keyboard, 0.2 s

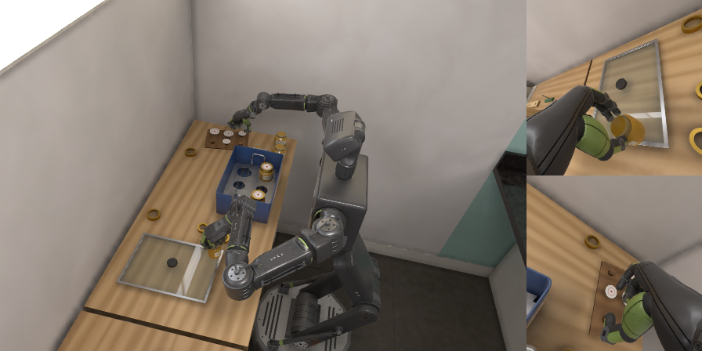R -13 1203 1620, 1 100 -1, -96 1 29, 26, tips 16 18 108, 16 74 107, 6 44 74, -10 40 66, -21 39 59. L -76 1223 933, 0 100 -1, 95 0 30, 33, tips 16 -23 124, 23 -71 125, 6 -69 125, -10 -43 56, -22 -42 51. Base. Camera 1348, 6 68 73, 100 -9 0

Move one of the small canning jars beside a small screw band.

R> a24 f13 w26 e13 z2 thumb 0 1 -2 L> d37 f6 w28 x15
